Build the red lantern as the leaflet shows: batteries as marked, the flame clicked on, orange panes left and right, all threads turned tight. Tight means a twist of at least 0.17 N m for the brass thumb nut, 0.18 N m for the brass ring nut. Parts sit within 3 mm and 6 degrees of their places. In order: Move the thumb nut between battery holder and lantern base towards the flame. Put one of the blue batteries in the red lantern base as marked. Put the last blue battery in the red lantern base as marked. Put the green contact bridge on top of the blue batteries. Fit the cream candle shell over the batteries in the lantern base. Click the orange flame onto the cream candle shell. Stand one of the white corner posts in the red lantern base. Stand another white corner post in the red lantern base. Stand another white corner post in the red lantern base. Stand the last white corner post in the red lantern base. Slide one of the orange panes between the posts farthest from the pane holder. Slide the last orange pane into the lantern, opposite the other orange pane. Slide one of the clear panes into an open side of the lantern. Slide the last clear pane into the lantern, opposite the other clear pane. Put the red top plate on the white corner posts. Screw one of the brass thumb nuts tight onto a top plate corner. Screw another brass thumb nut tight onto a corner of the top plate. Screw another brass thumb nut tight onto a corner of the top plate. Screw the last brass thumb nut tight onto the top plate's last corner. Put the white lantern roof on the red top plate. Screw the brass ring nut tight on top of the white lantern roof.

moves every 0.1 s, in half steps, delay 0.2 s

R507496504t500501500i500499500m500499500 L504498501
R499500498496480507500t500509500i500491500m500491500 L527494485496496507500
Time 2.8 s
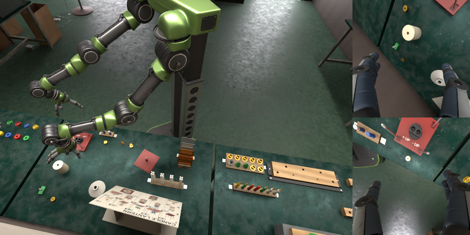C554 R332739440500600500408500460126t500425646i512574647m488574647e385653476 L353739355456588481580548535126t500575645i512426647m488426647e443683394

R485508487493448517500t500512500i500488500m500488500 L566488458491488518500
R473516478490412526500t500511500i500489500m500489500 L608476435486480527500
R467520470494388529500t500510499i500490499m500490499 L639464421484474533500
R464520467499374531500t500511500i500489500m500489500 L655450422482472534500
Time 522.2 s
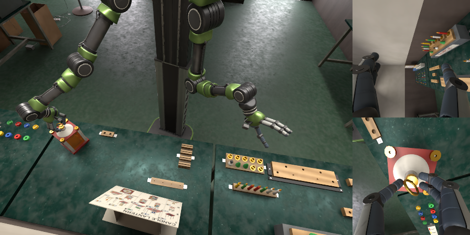C554 R330737407501600499459500409031t500475645i512524647m488524647e383653447 L611664347560514421492599512126t500575645i512426647m488426647e535682450

R501498502501354502500
R501498502501352502500
R501500502501352504500
R501500502499354504500
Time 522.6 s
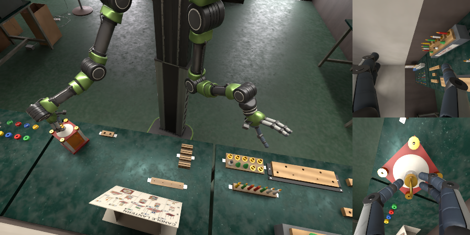C554 R330737407501600499546499411031t500475645i512524647m488524647e395664454 L611664347560514421492599512126t500575645i512426647m488426647e535682450

R499500502499354504500
R499498502499354504500
R499498502497360503500
R498496501497398503500
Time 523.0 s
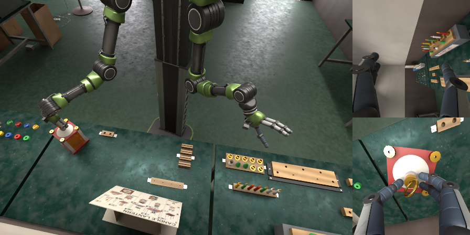C554 R330737407502600500596498471031t500475645i512524647m488524647e405673464 L611664347559514421492599512126t500575645i512426647m488426647e535682450

hold
R498498501497476503500
hold
hold
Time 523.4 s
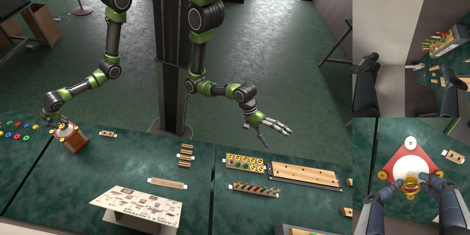C554 R330737407501600501596499529031t500475645i512524647m488524647e409676471 L611664348559514421492599512126t500575645i512426647m488426647e535682450

R502498501
Rt500504500i500495500m500495500
Rt500505500
Ri500495500m500495500
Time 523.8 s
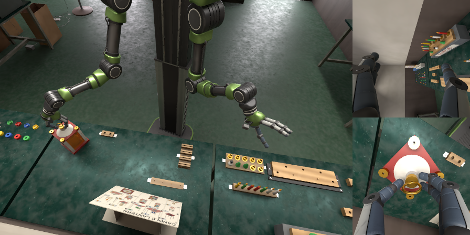C554 R330737407500600500594500535031t500475645i512524647m488524647e409677472 L611664347559514421492599512126t500575645i512426647m488426647e535682450

Rt500505500i500495500m500494500
Rt500499500i500495500m500495500
R501498502500502500500t500499500i500499500m500494500
R501498502500508500500t500503499i500498499m500498499
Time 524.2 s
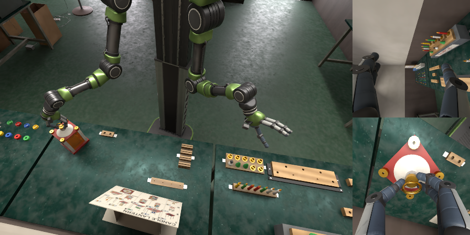C554 R330737407500600500594500535021t500480646i512519647m488518647e409677472 L611664347559514421492599512126t500575645i512426647m488426647e535682450

R499498502500538500500t500507498i500496498m500497498
R498498501500574500500t500510497i500494498m500496498
R497498503500602500500t500508498i500496499
R499498504500616500500
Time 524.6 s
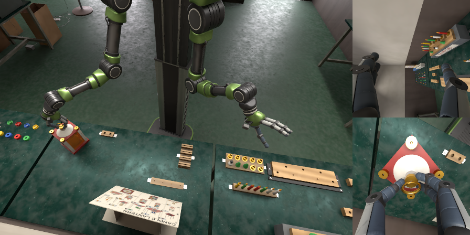C554 R330737407500600500597500525020t500480645i512517647m488517647e409676472 L611664347559514421492599512126t500575645i512426647m488426647e535682450

R499498504499622502500
R501498504501626502500
R501496504501626502500
R501498504502626501500
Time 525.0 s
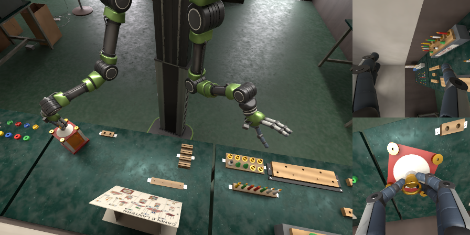C554 R330737407501600499593499464019t500481645i512518647m488517647e405673465 L611664347559514421492599512126t500575645i512426647m488426647e535682450

R501498504502626501500i500495498
R503498505502626501500
R503496505502626499500
R503496505502624499500
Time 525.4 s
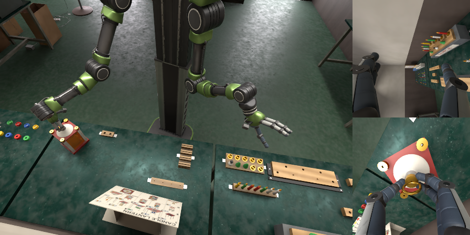C554 R330737407500600499549499413019t500481645i512517647m488517647e398666456 L611664347559514421492599512126t500575645i512426647m488426647e535682450

R503496505501624498500
R503496505501624498500
R505496504502626499500
R505496504502626499500
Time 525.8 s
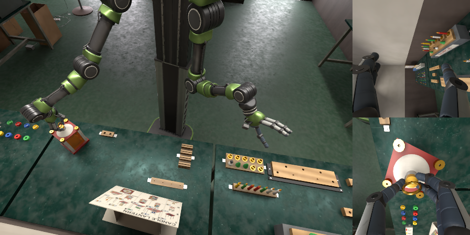C554 R330737407500600499484499401019t500481645i512517646m488517647e387657449 L611664347559514421492599512126t500575645i512426647m488426647e535682450

R505496504502626499500
R503498503501626498500
R504498501500626500500
R504498501498626499500
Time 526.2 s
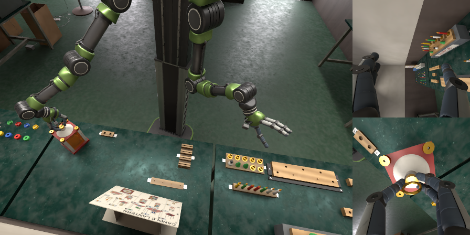C554 R330737407500600500425500434019t500481645i512518646m488517647e379649447 L611664347559514421492599512126t500575645i512426647m488426647e535682450

R504498501498626499500m500494498
R504498501498626499500t500508497i500494498
R504498501498626499500m500493497
R504498499498626499500m500493498
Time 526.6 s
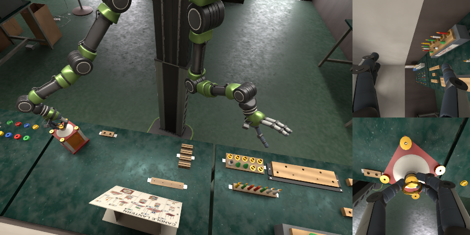C554 R330737407499600500400499497019t500481645i512518646m488517647e379654454 L611664348559514421492599511126t500575645i512426647m488426647e535682450

R502498499498626499500
R502498499498626499500
R502498501498624499500
R502498501498624499500
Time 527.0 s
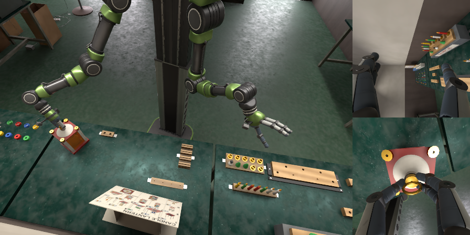C554 R331737407499600501421499561019t500481645i512518646m488517647e386664463 L611664348559514421492599512126t500575645i512426647m488426647e535682450

R502498501498626499500
R500498500496620499500
R502498501496588501500
hold
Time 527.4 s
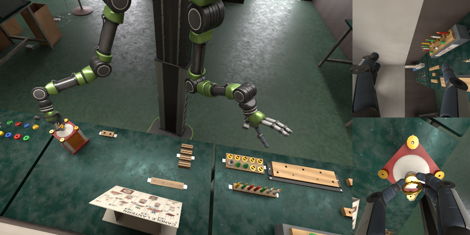C554 R330737407500600501468499595019t500481645i512518646m488517647e396672470 L611664347560514421492599512126t500575645i512426647m488426647e535682450

R502498501
hold
hold
hold
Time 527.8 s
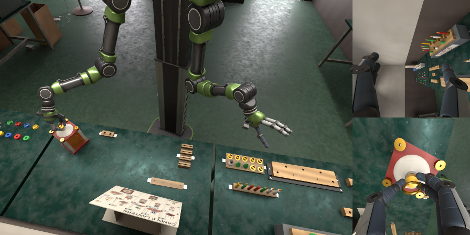C554 R330737407500600500506500600019t500481645i512518646m488517647e402675473 L611664347559514421492599512126t500575645i512426647m488426647e535682450

Rt500506498i500495499m500495498
R501498502500492500500t500502500i500498500m500498500
R501498502502456501500t500499500i500501500m500501500
R501496504502414501500t500498500i500502500m500502500
R501496502500382500500t500497500i500503500m500504500
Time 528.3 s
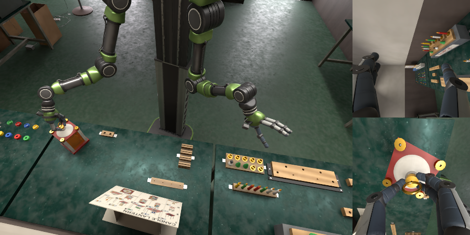C554 R330737407500600500504500600020t500481645i512518647m488517647e402675473 L611664347559514421492599512126t500575645i512426647m488426647e535682450

R501496502499364498500t500496500i500504500m500505500
R501496502499358498500
R501496502499356498500t500498500m500504500
R501496502499356498500
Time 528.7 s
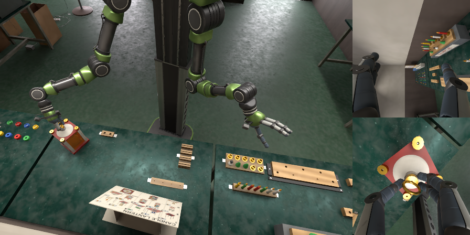C554 R330737407499600501446499584027t500477645i512522647m488521647e395670469 L611664347559514421492599512126t500575645i512426647m488426647e535682450

R503494503501356496500i500501500
R504494501501356496500
R504494501501356496500
R503496503501354498500
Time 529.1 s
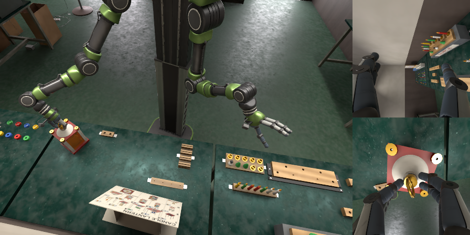C554 R330737407499600500402499521031t500476645i512523647m488524647e383660460 L611664347559514421492599512126t500575645i512426647m488426647e535682450

R503496503502354499500
R503496503502354499500t500499500
R503494503502354499500
R503496503502354501500
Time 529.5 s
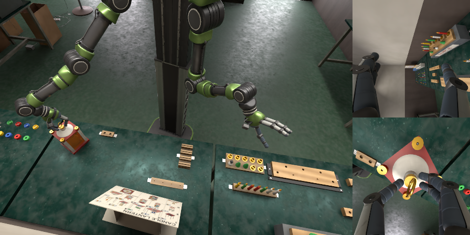C554 R330737407500600499416499445031t500476645i512524647m488524647e378650450 L611664347559514421492599512126t500575645i512426647m488426647e535682450

R501496502502356501500
R501498502501356502500
R501498502501356502500
R501498502501354502500
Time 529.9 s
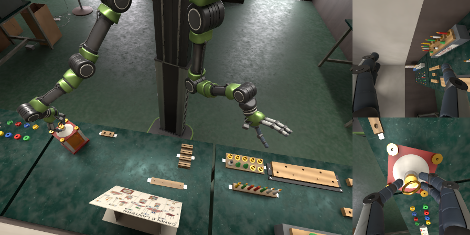C554 R330737407501600499480499402032t500475646i512524647m488524647e384653448 L611664347560514421492599512126t500575645i512426647m488426647e535682450

R501498502501354502500
R501498502501354502500
R501498502501354504500
R501500502499354504500
